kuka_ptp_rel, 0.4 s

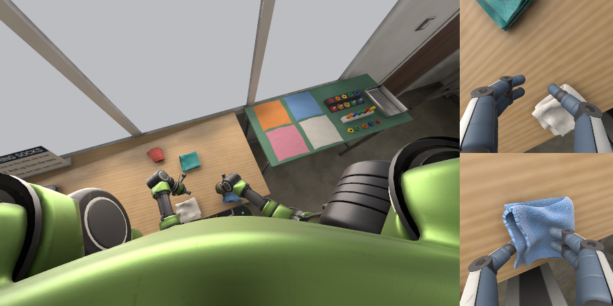R joints -46 -14 88 24 -57 124, 263 -10 845, 0 -21 -98, 3 -98 21, 40, tips 0 -29 145, 12 28 146, -12 29 146. L joints 23 -21 101 24 -104 34, 293 260 893, 17 4 -99, -52 -85 -12, 36, tips 0 27 145, 12 -26 146, -12 -26 146. Torso joints 839. Base. Head -5 66. Camera 91 -5 1821, 41 -4 -91, -9 -100 0

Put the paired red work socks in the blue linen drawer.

R: PTP_REL {A1 1.20, A2 -0.42, A3 -0.62, A4 9.10, A5 3.94, A6 -7.18}
R: GRIP(40.3)
L: GRIP(35.9)
